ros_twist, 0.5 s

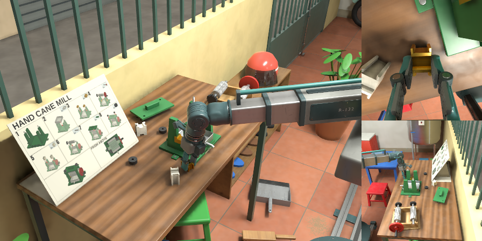R 610 332 30, 17 -5 -98, -29 -96 0, 27. Camera 77 1194 883, 46 -70 -55, -84 -55 0

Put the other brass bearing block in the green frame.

twist: {linear: {x: 0.000, y: -0.002, z: 0.228}, angular: {x: 0.00, y: 0.00, z: 0.02}}
gripper: {position: 0.015}
